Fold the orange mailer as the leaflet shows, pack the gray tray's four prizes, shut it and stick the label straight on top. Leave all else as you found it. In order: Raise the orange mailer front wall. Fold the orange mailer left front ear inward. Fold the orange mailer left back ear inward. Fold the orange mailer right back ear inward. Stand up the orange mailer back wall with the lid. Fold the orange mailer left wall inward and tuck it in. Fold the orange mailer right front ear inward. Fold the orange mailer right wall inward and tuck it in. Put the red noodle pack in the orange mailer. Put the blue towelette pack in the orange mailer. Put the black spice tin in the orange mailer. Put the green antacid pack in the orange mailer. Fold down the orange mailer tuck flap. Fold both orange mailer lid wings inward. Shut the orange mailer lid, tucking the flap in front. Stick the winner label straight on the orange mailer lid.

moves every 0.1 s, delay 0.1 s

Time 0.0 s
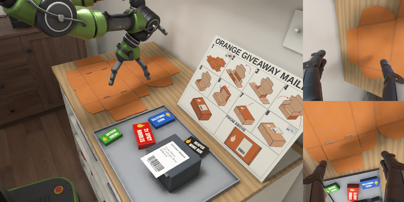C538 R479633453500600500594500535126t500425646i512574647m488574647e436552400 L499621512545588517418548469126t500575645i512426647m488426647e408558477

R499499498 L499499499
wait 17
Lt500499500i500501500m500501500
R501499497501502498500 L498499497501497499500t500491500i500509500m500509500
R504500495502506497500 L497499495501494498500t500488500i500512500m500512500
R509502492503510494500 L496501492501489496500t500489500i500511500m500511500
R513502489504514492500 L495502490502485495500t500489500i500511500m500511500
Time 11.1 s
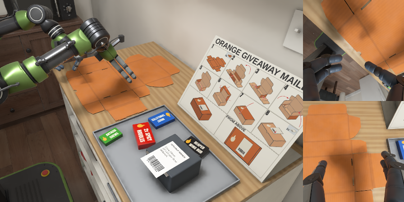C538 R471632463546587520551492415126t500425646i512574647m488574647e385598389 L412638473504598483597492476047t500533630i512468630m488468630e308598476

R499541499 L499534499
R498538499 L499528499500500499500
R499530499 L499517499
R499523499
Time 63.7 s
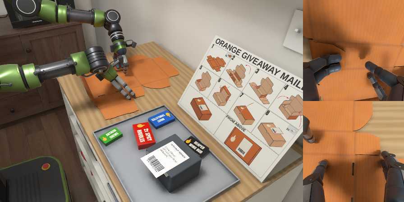C538 R469653467546585524552496415126t500425646i512574647m488573647e377598399 L466654502507599485542483411050t500534630i512467629m488467629e376576506

Rt500510502i500496500m500487502 L501505500t500504506i500497508m500496508
R499519498t500514500i500488500m500486500 L499500504t500512515i500490518m500490518
R499514498496500501500t500513500m500488500 L496494509t500519514i500480519m500480519
R499507497t500515501i500490499m500485501 L491489520t500521509i500465513m500465513
R500498497496500502500t500519503i500489499m500482502 L485488529499501500500t500525503i500460505m500460505
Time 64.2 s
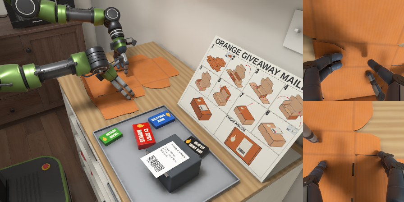C538 R469654467546585524552496415126t500425642i512563647m488574644e377598399 L466651503508599485542484411062t500545642i512467642m488466642e375577506

R503493497496500504500t500520503i500489500m500482503 L481487530500500499500t500521502i500463497m500463497
R506488496496501506500t500519503i500488500m500496502 L480484527502500497500i500481496m500482496
R510487495496502508500t500515501i500487497 L480489517505500495500t500507499i500497498m500497498
R512487494497503511500t500513496i500488493 L482495508507500494500t500503499
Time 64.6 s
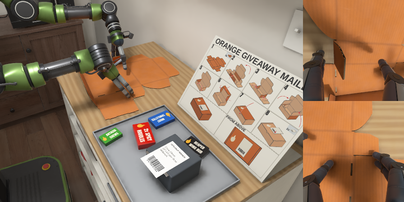C538 R470652466541589521552495415093t500445645i512551647m488558646e379598399 L462647513508599486542484410126t500572646i512421646m488420646e368582508

R514491494497503513500t500512492i500487487 L485499502508500493500i500505501m500502500
R516492494497503513500t500513486i500493491 L487501500508499493500m500501500
R516493494497503513500t500507492i500496493 L487503499508499493500
R516493495497503513500t500505493i500497495 L486503500508499493500
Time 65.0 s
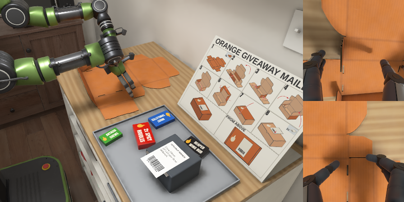C538 R475649464529594516550500413070t500461638i512535636m488563647e389595403 L456646515516599495540488409126t500575645i512426647m488424646e358588506

R515492495497503514500t500503500i500497499m500495501 L486502500508500493500
R515492494496503514500t500512497i500492498m500485502 L486501499509500493500m500501500
R515492494497502514500t500501497i500500499m500493500 L486502499509500493500
R515493494497502513500m500491499 L486502499508499493500
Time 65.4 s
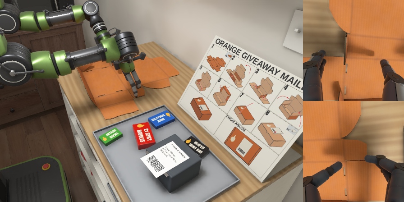C538 R480646462514598512546504411059t500468633i512531632m488558648e400590406 L452646515525597504540494409126t500575645i512426647m488426647e349593502

R514494495497502511500m500492498 L486503500508499493500
R511496496497502509500m500490498 L486502500508499493500
R507500497498502507500m500488492 L486503499508500493500
R503502498m500487487 L486502499508500493500
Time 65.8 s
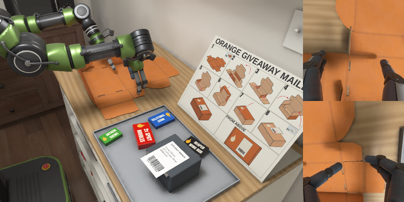C538 R485644460500600508543508410055t500467629i512532631m488546646e411584409 L448647515532594514541500409126t500575645i512426647m488426647e339596498

R501505499t500506498i500496499m500493499 L487503499508500494500
R499506500t500513495i500491497m500492503 L488503500508499494500
R499507500t500499501i500501500m500497494 L490506500506499495500
R499507500m500497490 L492509500504500496500
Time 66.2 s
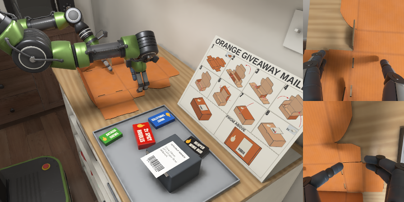C538 R486646460496600508542508410038t500475627i512527629m488533642e414582410 L443648515540588524542506409126t500575645i512426647m488426647e329598495

R499507500m500501490 L495511500
R499507500m500502496 L497513500501500499500
R499507500t500499500 L499511500
R499507500 L499508500
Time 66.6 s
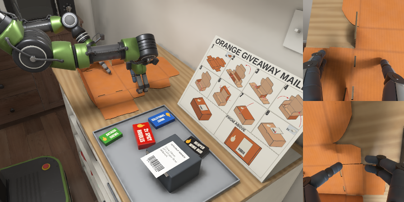C538 R486649460496600508542508410047t500467630i512532631m488532631e415582410 L442652516542587526542507409126t500575645i512426647m488426647e327598494

R499507500
R499507500
R499507499 L499503499
R500506499
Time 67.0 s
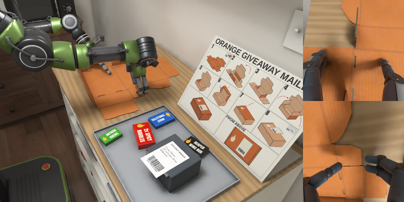C538 R486651460496600508542508410048t500467630i512532631m488532631e415581410 L442653516543586526542506409126t500576645i512426647m488426647e327598494

R500504499
R499503500
hold
hold
